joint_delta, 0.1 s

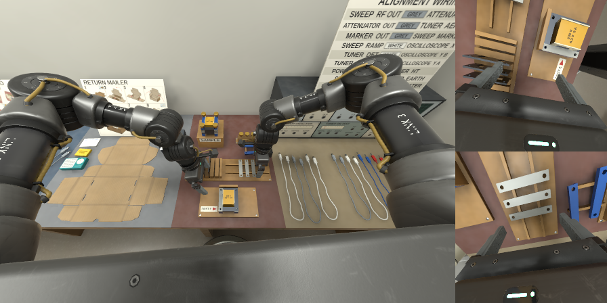R joints 93 20 -123 103 -58 -5 86, 481 -171 60, 0 0 -100, 100 -8 0, 110. L joints 90 19 -112 119 -55 -11 91, 404 63 105, -2 -26 -96, -100 8 0, 110. Torso joints 785. Base. Head -4 54. Camera 123 -5 671, 58 -5 -81, -8 -100 0

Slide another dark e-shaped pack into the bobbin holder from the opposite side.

R502501501502499501501500 L487605519423594596331501 T498 B500500500
